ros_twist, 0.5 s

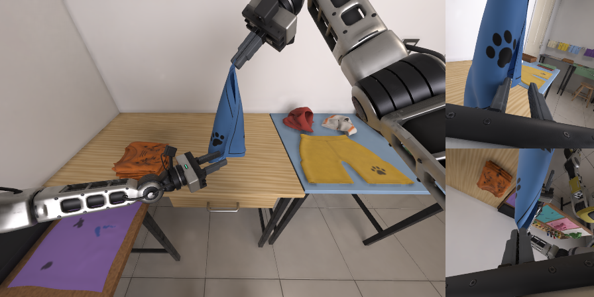R 522 -37 1248, -24 67 -71, -69 -63 -35, 2. L 449 9 994, 51 -86 0, -86 -51 0, 31. Base. Head 0 42. Camera 124 0 1329, 74 0 -67, 0 -100 0

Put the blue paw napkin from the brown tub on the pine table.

right_twist: {linear: {x: 0.000, y: 0.000, z: 0.000}, angular: {x: 0.00, y: 0.00, z: 0.00}}
right_gripper: {position: 0.000}
left_twist: {linear: {x: 0.002, y: 0.001, z: 0.000}, angular: {x: 0.00, y: 0.00, z: 0.00}}
left_gripper: {position: 0.031}
cmd_vel: {linear: {x: 0.000, y: 0.000}, angular: {z: 0.000}}
head: {pan: 0.00, tilt: 0.00}
